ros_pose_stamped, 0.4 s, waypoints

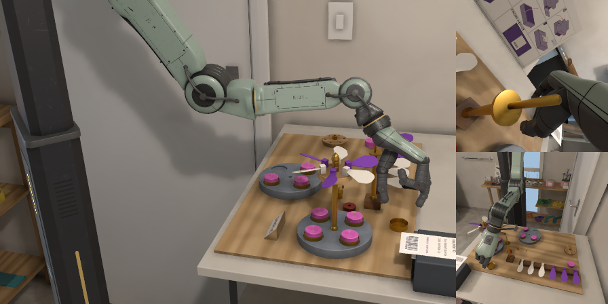R 567 -467 938, -25 -24 -94, 75 -66 -4, 37, tips 19 18 149, 19 95 150, 8 52 90, -13 49 79. Base. Camera -269 -1365 1622, 38 83 -42, 90 -44 -6
pose: {position: {x: 0.5669, y: -0.4672, z: 0.9377}, orientation: {x: 0.895, y: 0.410, z: -0.167, w: 0.056}}
gripper: {position: 0.0368}
thumb: {thumb_x: 0.0189, thumb_y: 0.0176, thumb_z: 0.1487}
index: {index_x: 0.0190, index_y: 0.0948, index_z: 0.1500}
middle: {middle_x: 0.0077, middle_y: 0.0522, middle_z: 0.0895}
ring: {ring_x: -0.0134, ring_y: 0.0487, ring_z: 0.0794}
base: {forward: 0.0000, left: 0.0000, turn_left: 0.000}

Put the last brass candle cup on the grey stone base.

pose: {position: {x: 0.5645, y: -0.4662, z: 0.9100}, orientation: {x: 0.893, y: 0.414, z: -0.167, w: 0.057}}
gripper: {position: 0.0371}
thumb: {thumb_x: 0.0190, thumb_y: 0.0174, thumb_z: 0.1487}
middle: {middle_x: 0.0076, middle_y: 0.0523, middle_z: 0.0897}
ring: {ring_x: -0.0134, ring_y: 0.0488, ring_z: 0.0788}
